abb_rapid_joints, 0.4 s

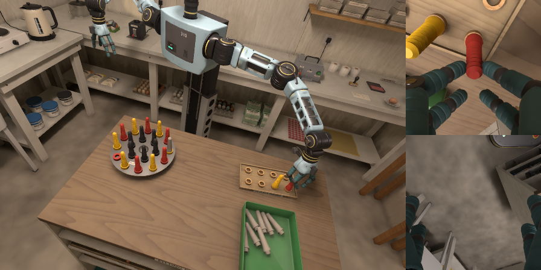R joints 28 120 -24 135 114 -77 -61, 310 -358 268, 0 0 -100, 0 100 0, 112, tips 19 -66 131, 19 66 131, -19 66 131, -19 -66 131. L joints 93 109 -115 57 -79 61 92, 180 783 96, 10 14 -99, -82 57 0, 14, tips 18 16 130, 19 -14 130, -19 -15 130, -19 15 130. Torso joints 793. Base. Camera 892 738 829, -60 -39 -70, -64 76 13
T_ROB_R: MoveAbsJ [27.7,119.8,-23.7,134.6,114.0,-76.9,-61.4], vmax, fine, tool0;
T_ROB_R: g_MoveTo 111.7;
T_ROB_R: Set_thumb [18.6,-65.8,131.2];
T_ROB_R: Set_index [18.6,65.7,131.2];
T_ROB_R: Set_middle [-18.6,65.7,131.2];
T_ROB_R: Set_ring [-18.6,-65.7,131.2];
T_ROB_L: MoveAbsJ [93.0,109.0,-114.7,57.4,-78.9,61.3,92.2], vmax, fine, tool0;
T_ROB_L: g_MoveTo 13.7;
T_ROB_L: Set_thumb [18.4,15.7,129.7];
T_ROB_L: Set_index [18.6,-14.2,129.6];
T_ROB_L: Set_middle [-18.6,-14.6,129.6];
T_ROB_L: Set_ring [-18.6,15.1,129.5];
Set_torso [793.5];
Set_base [0.0,0.0,0.0];

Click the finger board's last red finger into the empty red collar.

T_ROB_L: MoveAbsJ [93.2,108.8,-115.4,57.2,-78.3,60.8,92.0], vmax, fine, tool0;
T_ROB_L: g_MoveTo 19.5;
T_ROB_L: Set_thumb [18.4,18.7,130.7];
T_ROB_L: Set_index [18.6,-17.2,130.6];
T_ROB_L: Set_middle [-18.6,-9.9,130.7];
T_ROB_L: Set_ring [-18.6,10.5,130.7];
Set_base [0.0,-0.2,0.0];
